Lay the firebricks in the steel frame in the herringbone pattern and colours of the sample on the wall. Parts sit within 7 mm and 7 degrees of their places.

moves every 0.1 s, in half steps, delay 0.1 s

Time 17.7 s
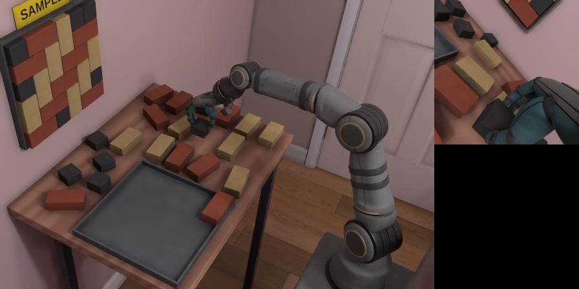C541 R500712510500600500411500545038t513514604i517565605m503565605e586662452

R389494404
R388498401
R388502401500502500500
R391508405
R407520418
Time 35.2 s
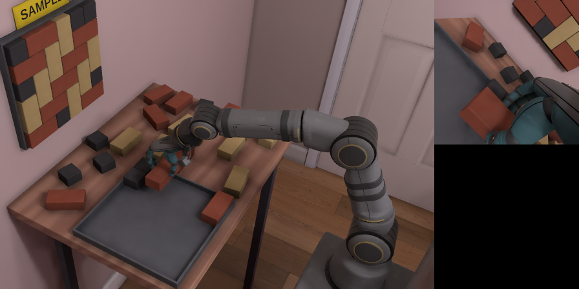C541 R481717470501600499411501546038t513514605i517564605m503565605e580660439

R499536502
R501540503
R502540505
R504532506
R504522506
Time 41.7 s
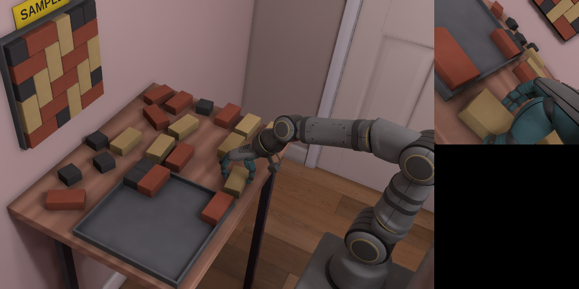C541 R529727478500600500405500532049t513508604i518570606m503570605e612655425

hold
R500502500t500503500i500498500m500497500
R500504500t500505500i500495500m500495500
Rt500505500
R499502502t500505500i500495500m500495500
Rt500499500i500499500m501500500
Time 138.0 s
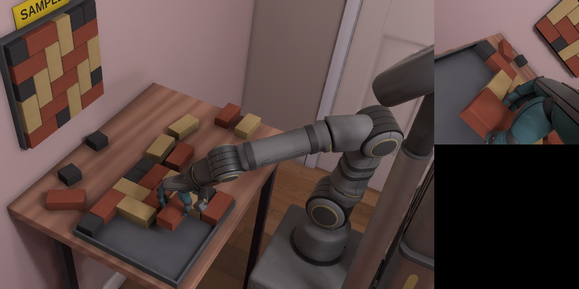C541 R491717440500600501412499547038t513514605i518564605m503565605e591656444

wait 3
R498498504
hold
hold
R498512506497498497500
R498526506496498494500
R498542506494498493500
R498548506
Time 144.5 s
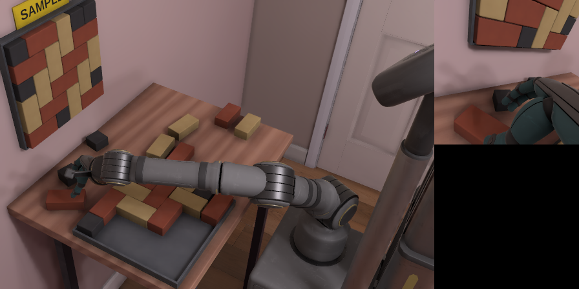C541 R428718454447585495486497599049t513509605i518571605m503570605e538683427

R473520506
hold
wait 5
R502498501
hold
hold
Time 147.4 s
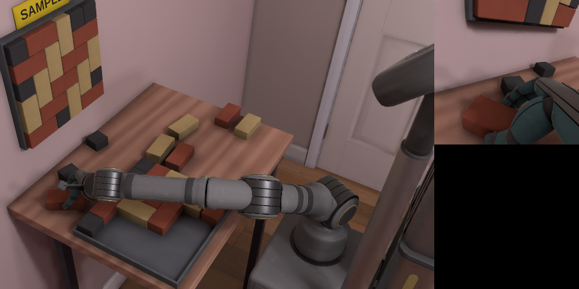C541 R426729455444583495491500600039t513514605i518565605m503566605e535689425

Rt502522495i499487497m500493498
R500496500t502525494i499485497m500492498
R499476502t502525493i499483496m500489497
R502450501
R507422499500494500500
R518406493500488500500
R535416485500474500500
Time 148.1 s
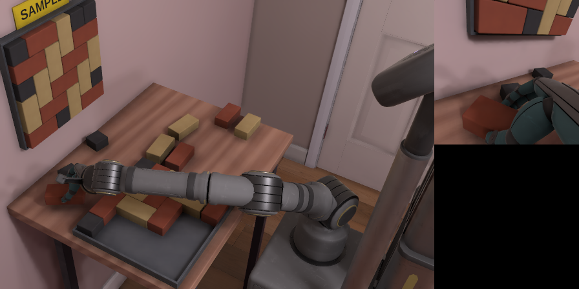C541 R426720454444583494488500599038t513514604i517565605m503565605e536685427

R551438474500464500500
R563466466500454500500
R568486464500450500500
R569496462498448499500e592418533
R569500462498448499500t501525494e585426550
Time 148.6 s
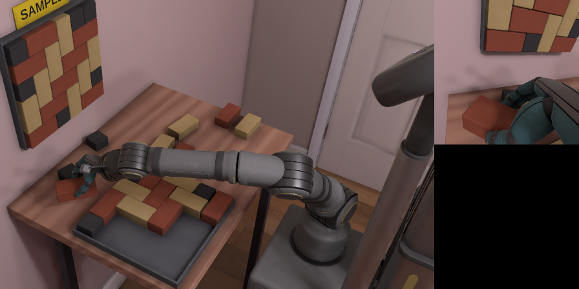C541 R437712447448583478461499592038t513514604i517565605m503565605e552670428

R570500460498446499500
R570500460500446500500
R568498460500446500500
R569500462500448500500e563464566
R568504460500448500500e557472564
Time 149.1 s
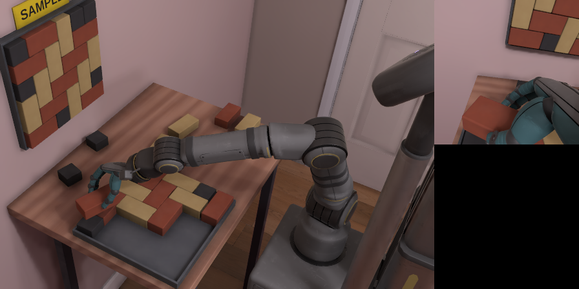C541 R451712439459583461431500572038t512514604i517564605m503565605e567659440

R566510463500450500500e549478558
R558522466500454500500e538486549
R547530472498462499500
R531526483498474499500
hold
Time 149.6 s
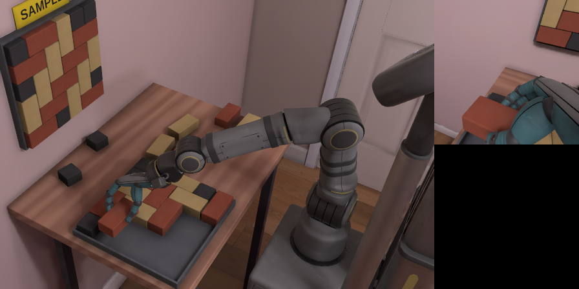C541 R462717432472582451413500549038t512514604i517564605m503565605e574656449

hold
hold
hold
hold
R497510503502502501500
R495524502
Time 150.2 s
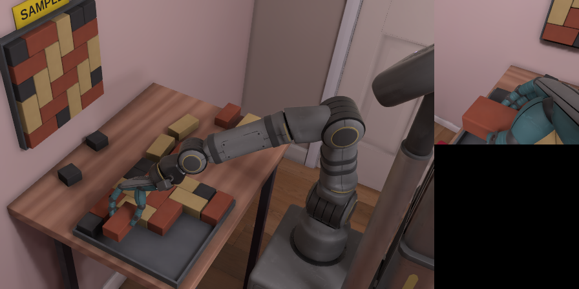C541 R463717431473582450412500547038t512514604i517564605m503565605e574656449

R496540500
R497548501e482506477
R500546504e483506479
R502538505e487504485
hold
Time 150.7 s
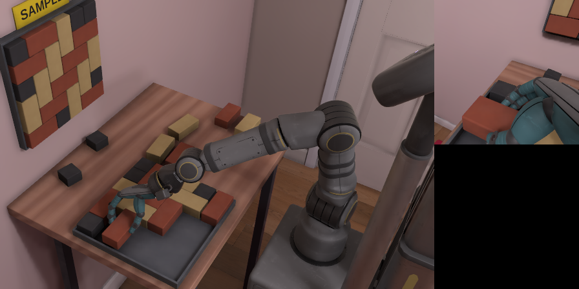C541 R462724431473583451412499548038t512514604i517564605m503565605e571657446

R500510504
hold
hold
hold
hold
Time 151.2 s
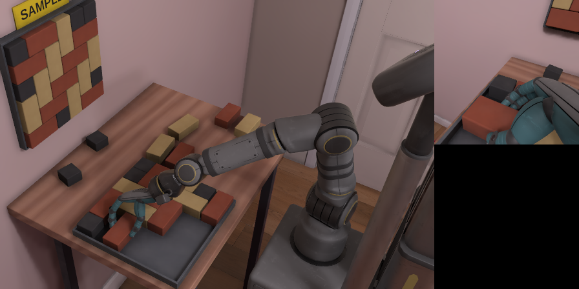C541 R462727431472583451412499548041t512512605i517565605m503565605e570657445

Rt501513498i500492499m500495499
Rt499500500i500499500m500499500
Rt500499500i500501500m500501500
Rt500499500i500502500m500502500
Rt500499500i500502500m500502500
Rt500498500i500503500m500503500
Rt500494500i500505500m500505500
R500498500502498501500t501496500i500504500m501503500
R500498500514496504500t501498500i500501500
R500496496526492505500t501501500
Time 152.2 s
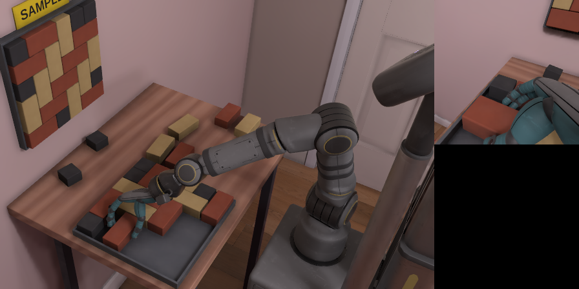C541 R462727432472583452412498547051t512507605i517571605m503571605e570657445

R499494493538490508500
R500492491544490510500i501500500
R500492491545488513500
R500492491546488515500
R499492493546488515500
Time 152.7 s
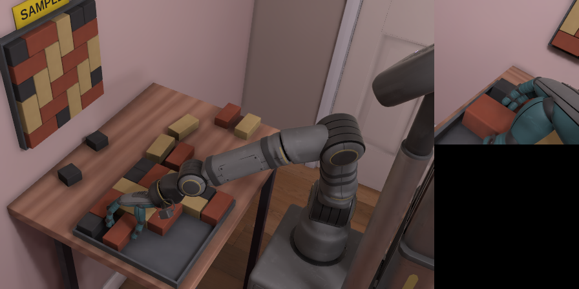C541 R462727431469592474409480538050t513508605i518570605m504571605e573658436

R496492494545488517500
R487492501534492512500
R476496509520494509500
R467498516
R463500521
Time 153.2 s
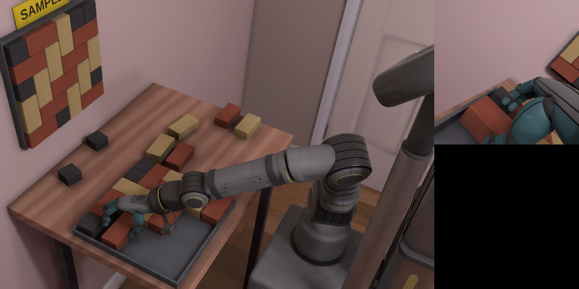C541 R459726431463593492410466527051t513507605i518570605m504571605e573661428

R468498519
R476498516t500502500
R484500513
hold
hold
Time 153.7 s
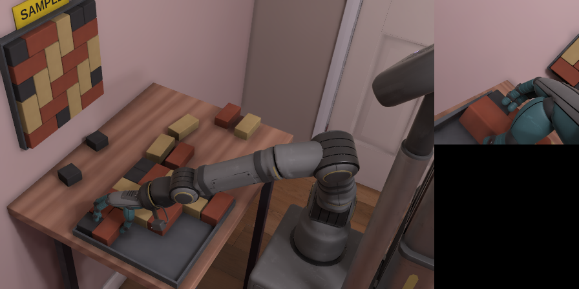C541 R454726434463593492410466527050t513507605i518570605m504570605e568662430

Rt499503500m500501500
hold
hold
R503480499
R507460503
R513442521502502496500t499504500
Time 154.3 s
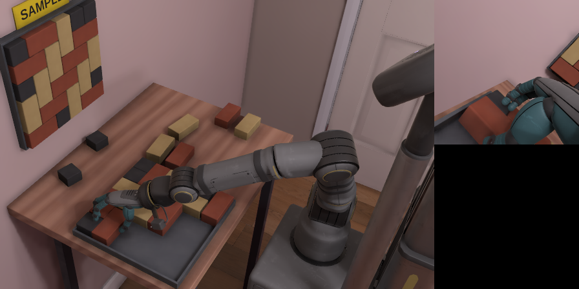C541 R455724434463593492410466527050t513508605i518570605m504571605e569661430

R518438549501504492500m500499500e528486521
R525452583503506488500t500501500e523482538
R531470609503506484500t500498500e516480553
R536486627503506482500
R538496634502508479500
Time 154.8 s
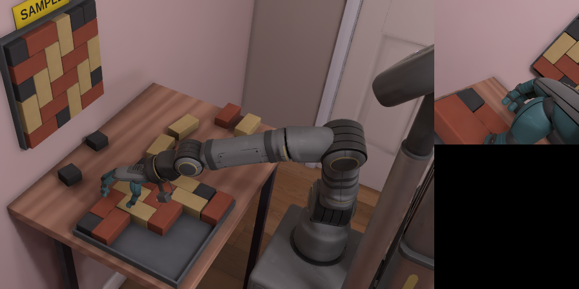C541 R460715448470595495408473529048t512509605i518570605m504570605e574658437

R539500637502508479500
R539500637502508479500
R539498637504508480500
R539498637504508480500
R539498637502508479500t501500500
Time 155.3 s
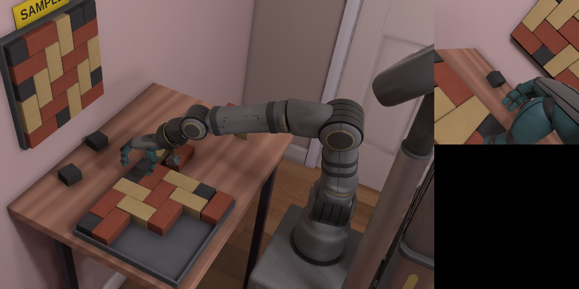C541 R468715475483599498407485533049t512509605i518570605m504570605e574656449

R539500637502508479500
R538506634502508479500
R536516629502508479500
R529528609503506484500
R522538584501504487500
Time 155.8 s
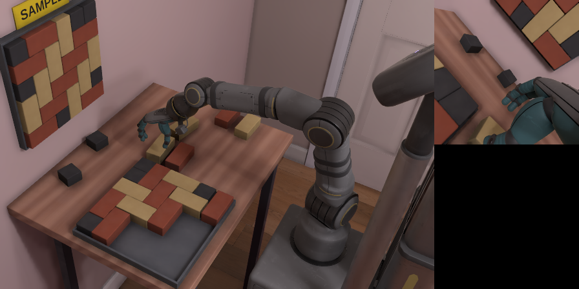C541 R475716498495600500408496538049t513509605i518570605m504570605e568657450

R514532552
hold
hold
hold
hold
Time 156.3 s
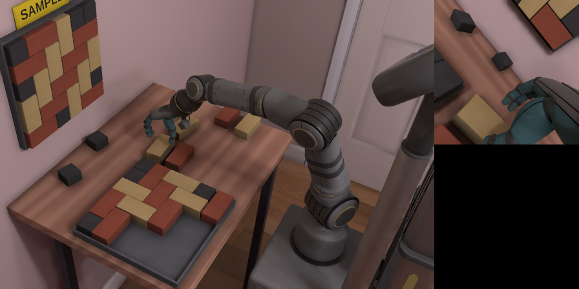C541 R477721506499600500408499539049t513509605i518570605m504570605e562659450

hold
R500512500
R499526497
R499536497
R501538498
R500528500
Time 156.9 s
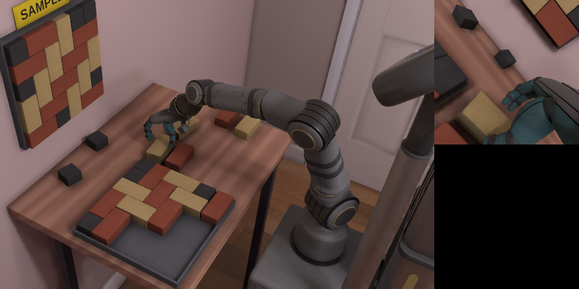C541 R477725506499600500408499539049t513509605i518570605m504570605e561659450

hold
hold
hold
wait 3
Rt500505500i500495500m500495500
R499502502
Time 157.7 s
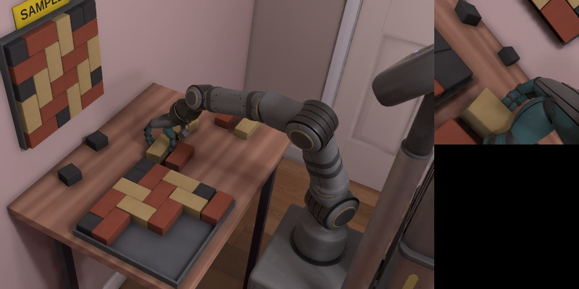C541 R477728506499600500408499539049t513509605i518570605m504570605e560660450

Ri500495500m500495500
Rt500499500i500495500m500495500
Rt500500499i500499500m500499500
R502502501t500510499i499495499m500497499
Rt501521496i499490498m500495498
R502496501t502526494i499486497m500493498
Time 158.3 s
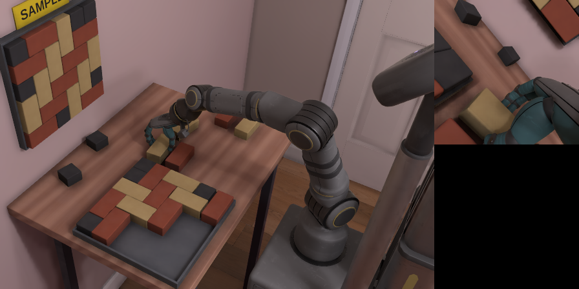C541 R477728506499600500408499539040t513512604i518565605m504565605e560660450

R499474502i500486497m500492498
R500448500t502525494i500484497m500491498
R502420490499494502500
R509408475500484500500
R518422453500472500500
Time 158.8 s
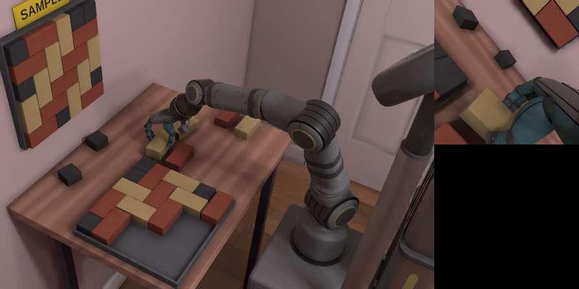C541 R477720505499600500407499537038t513514604i518564605m504565605e564658450

R524448434500460500500
R529474423500452500500
R530490417500446500500e588490569
R530496415500446500500e578498567
R531498413500446500500
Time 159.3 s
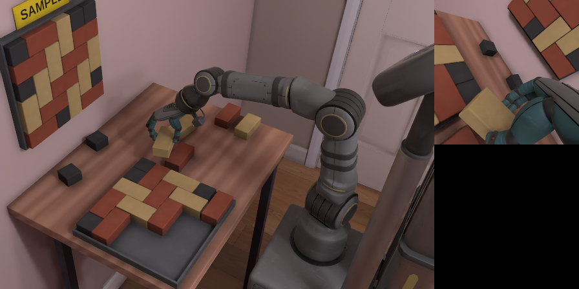C541 R482712492499600500401499510038t513513604i518564605m504565605e580655460

R532496411500446500500
R532498411500444500500
R532498411498444499500
R532498411498444499500
R531498413498446499500
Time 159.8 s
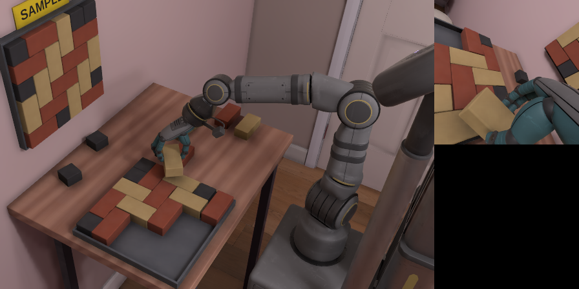C541 R488712474499600500404499473038t513513604i518564605m504565605e589657469

R531498413500446500500e515508526
R531498413500446500500
R532498411500446500500
R531498413500444500500
R531500413500444500500
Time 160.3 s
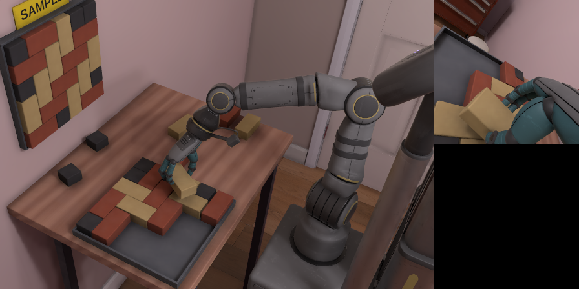C541 R494712457499600500420499440038t513513604i518564605m504565605e591658474

R531504413498444499500
R530510415499446497500e481502509
R526520424499454497500e479500504
R523526438500462500500e478498499
R516522459500474500500
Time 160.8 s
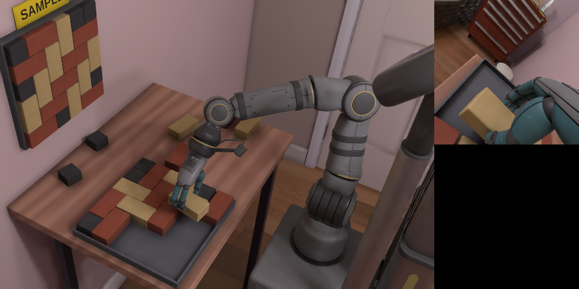C541 R500714440499600500446500416038t513513604i518564605m504565605e588659477

hold
hold
hold
hold
hold
hold
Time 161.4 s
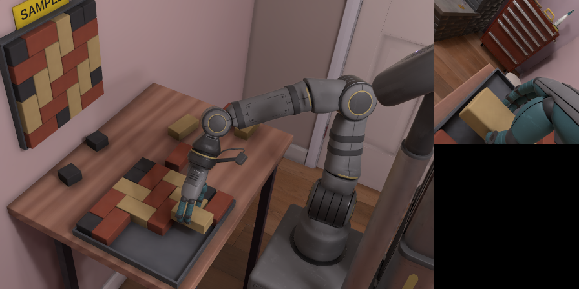C541 R501717436499600500453500412038t513513604i518564605m504565605e587659477

R499500502
R497500501
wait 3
R498510499502500496500
R499524497503500493500
R499540497
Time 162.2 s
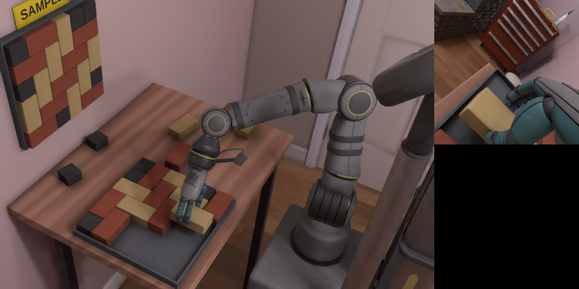C541 R501718436500600500453500412038t513513604i518564605m504565605e586658476

R498546499
R499542502
R498534504
R498520504502498501500
R499510502
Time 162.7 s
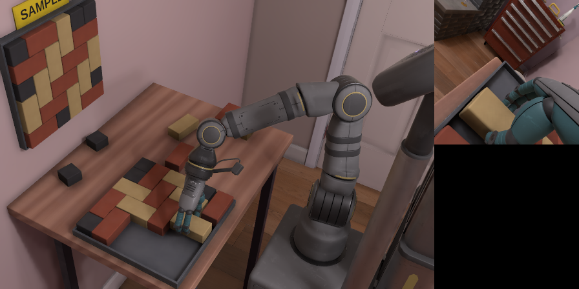C541 R501726436503600501453502412038t513513604i518564605m504565605e583658475

hold
R499500502500500500500
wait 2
Rt501519497i500488498m500493499
Rt500506499i500496499m500498499
Rt500499500i500501500m500501500
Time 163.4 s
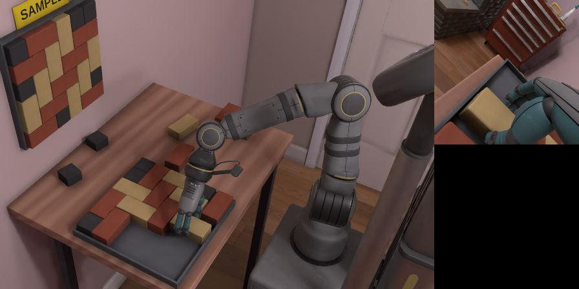C541 R500726436502600502454503411039t513513604i518564605m504565605e583658474

Rt500499500i500502500m500502500
Rt500499500i500502500m500502500
Rt500499500i500503500m500503500
Rt500496500i500505500m500505500
R500498500503500499500i500504500m500503500
